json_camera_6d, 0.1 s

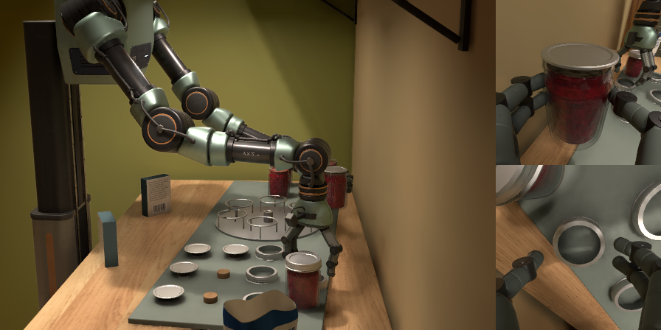R 136 211 1399, 1 97 23, -77 -14 62, 78, tips 0 -48 146, 12 46 147, -12 47 147. L 215 54 1657, 33 33 -88, -94 8 -33, 61, tips 0 38 145, 12 -40 146, -12 -40 147. Base. Camera 587, -1 -97 -23
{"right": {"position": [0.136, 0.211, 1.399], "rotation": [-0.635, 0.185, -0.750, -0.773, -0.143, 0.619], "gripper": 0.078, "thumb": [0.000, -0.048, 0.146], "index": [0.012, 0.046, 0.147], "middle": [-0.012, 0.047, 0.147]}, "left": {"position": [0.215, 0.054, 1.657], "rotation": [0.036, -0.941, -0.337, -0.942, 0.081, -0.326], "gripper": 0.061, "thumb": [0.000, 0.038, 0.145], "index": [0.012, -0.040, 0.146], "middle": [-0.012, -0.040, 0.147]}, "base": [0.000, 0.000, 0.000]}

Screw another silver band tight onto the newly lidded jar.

{"right": {"position": [0.136, 0.215, 1.399], "rotation": [-0.646, 0.183, -0.741, -0.764, -0.148, 0.628], "gripper": 0.078, "thumb": [0.000, -0.048, 0.146], "index": [0.012, 0.047, 0.147], "middle": [-0.012, 0.047, 0.147]}, "left": {"position": [0.215, 0.054, 1.658], "rotation": [0.036, -0.941, -0.335, -0.942, 0.080, -0.326], "gripper": 0.047, "thumb": [0.000, 0.001, 0.133], "index": [0.012, -0.010, 0.140], "middle": [-0.012, -0.010, 0.140]}, "base": [0.000, 0.000, 0.000]}
